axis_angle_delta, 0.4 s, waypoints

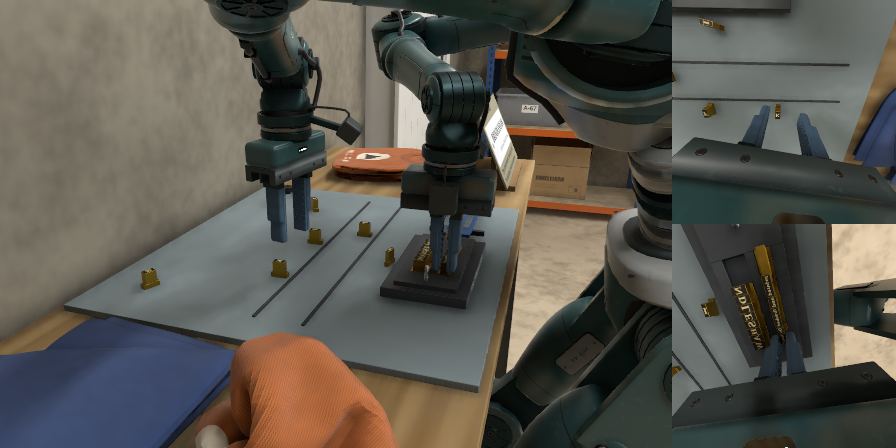R 216 91 51, 0 0 -100, -100 -1 0, 8. L 413 136 90, 0 -1 -100, 20 98 -1, 39. Base. Camera 99 795 355, 33 -88 -34, -94 -35 -1

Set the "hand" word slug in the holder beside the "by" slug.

right position: 0.0 -0.1 0.0; rotation: 1.00 -0.03 -0.01 0.2; gripper: 2.3
left position: 0.0 0.0 0.0
base: 0.0 0.0 0.0
